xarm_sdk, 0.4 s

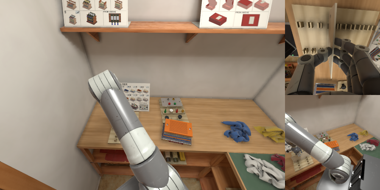R 631 -115 1001, 7 -6 -100, 80 -59 9, 0, tips 0 -12 175, 30 10 177, 0 10 177, -30 10 178. Base. Head -35 41. Camera 9 109 1852, 62 -43 -66, -57 -82 0
arm.set_servo_cartesian([630.7, -115.2, 1000.9, 174.7, 0.1, 53.9])
arm.set_gripper_position(0)
arm.move_thumb(0.0, -11.9, 175.4)
arm.move_index(30.3, 9.8, 177.5)
arm.move_middle(0.0, 9.9, 177.3)
arm.move_ring(-30.3, 9.8, 177.8)
base.move(0.0, 0.0, 0.0)
head.move(-34.6, 41.3)

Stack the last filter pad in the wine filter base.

arm.set_servo_cartesian([630.9, -115.4, 1012.3, 174.7, 0.0, 53.9])
arm.set_gripper_position(2)
arm.move_thumb(0.0, 6.9, 166.5)
arm.move_index(30.3, 0.7, 173.7)
arm.move_middle(0.0, 1.3, 173.7)
arm.move_ring(-30.3, -0.1, 174.0)
base.move(0.0, -0.1, 0.0)
